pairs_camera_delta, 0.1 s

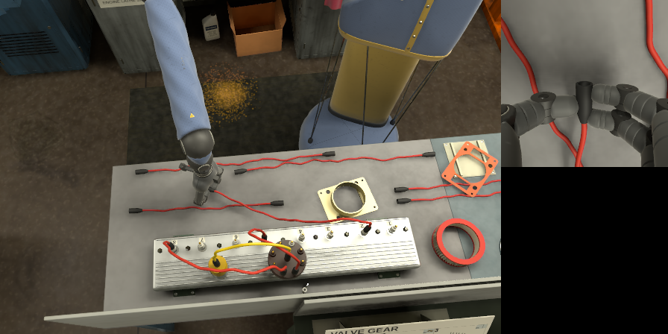R -145 80 1419, 1 40 91, 40 -84 37, 9, tips 0 -17 157, 15 15 159, -15 14 159. Base. Camera 1350, -3 -41 -91

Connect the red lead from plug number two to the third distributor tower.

position x=+0 y=-5 z=-10 rotation rx=+0.2 ry=+0.1 rz=+0.0 grip=-9 thumb thumb_x=+0 thumb_y=+21 thumb_z=-13 index index_x=+0 index_y=-19 index_z=-10 middle middle_x=+0 middle_y=-19 middle_z=-10 | base forward=+0 left=+0 turn_left=+0.0
